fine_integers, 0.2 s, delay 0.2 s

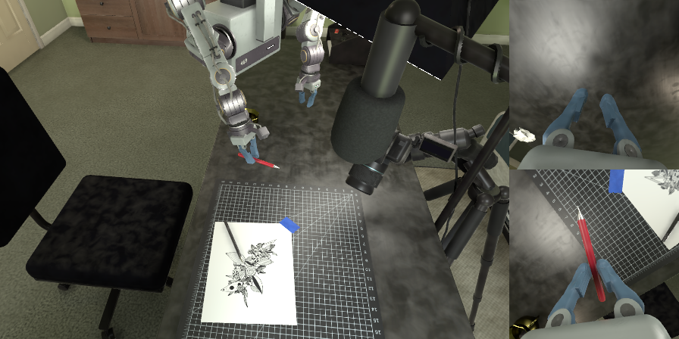R 352 -380 125, 33 6 -94, 17 -98 0, 9. L 301 0 105, 0 0 -100, -99 11 0, 19. Base. Camera 799 -938 770, -44 56 -70, 78 62 0
35197,-37976,12530,-30525,-2666,-5336,860,30144,-27,10530,-20914,23431,-64,1931,0,0,0

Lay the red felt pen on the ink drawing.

35138,-37958,12526,-30515,-2664,-5356,0,30098,-17,10523,-20909,23431,-38,1931,778,-911,1005
